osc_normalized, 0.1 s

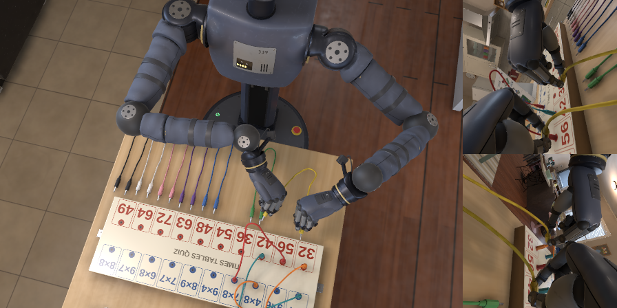R 531 131 89, 53 -3 -85, 39 89 21, 1, tips 14 35 125, 16 57 126, 7 44 65, -10 42 58, -21 41 53. L 560 230 110, 55 -10 -83, -24 93 -28, 0, tips 14 -35 125, 16 -57 126, 6 -44 65, -10 -42 58, -22 -41 53. Base. Camera 854 120 1291, -36 -10 -93, -23 97 -1

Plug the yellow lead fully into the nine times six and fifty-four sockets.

[0.065, -0.061, 0.069, 0.127, 0.152, -0.097, 1.00, 0.000, 0.000, 0.000, 0.000, 0.000, 0.000, 0.000, 0.000, 0.000, 0.000, 0.000, 0.000, 0.000, 0.000, 0.000, 0.101, -0.043, 0.045, -0.107, 0.175, 0.125, 1.00, 0.005, -0.013, -0.007, 0.006, 0.012, -0.006, 0.000, -0.007, -0.003, 0.000, 0.000, 0.000, 0.000, 0.000, 0.000, 0.000, 0.000, 0.000]
